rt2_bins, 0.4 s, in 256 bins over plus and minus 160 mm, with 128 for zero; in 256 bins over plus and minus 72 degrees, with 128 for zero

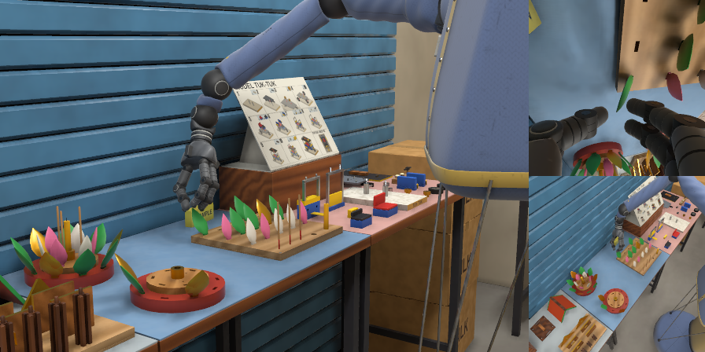R 763 -417 81, 1 55 -84, -87 42 26, 22, tips 0 -23 176, 15 22 178, -15 21 178. Base. Camera 274 1370 503, 16 -97 -19, -99 -16 -1

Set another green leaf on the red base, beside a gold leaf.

0 117 133 105 133 139 128 236 128 132 127 128 126 127 128 125 127 128 128 128
